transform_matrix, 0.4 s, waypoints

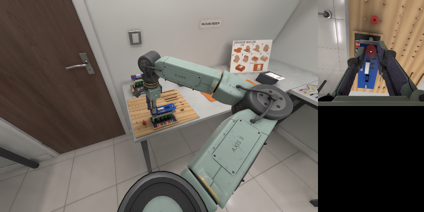R 633 69 113, 0 0 -100, 85 53 0, 24. Base. Head 4 44. Camera 238 6 518, 72 5 -70, 7 -100 0
matrix: -0.526 0.850 0.001 0.633 0.850 0.526 -0.001 0.069 -0.002 0.000 -1.000 0.113; gripper: 0.024
base: 0.000 0.000 0.000
head: 0.075 0.770

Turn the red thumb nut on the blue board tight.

matrix: -0.957 0.290 0.003 0.634 0.290 0.957 -0.007 0.069 -0.004 -0.005 -1.000 0.112; gripper: 0.017
base: 0.000 0.000 0.001
head: 0.072 0.770
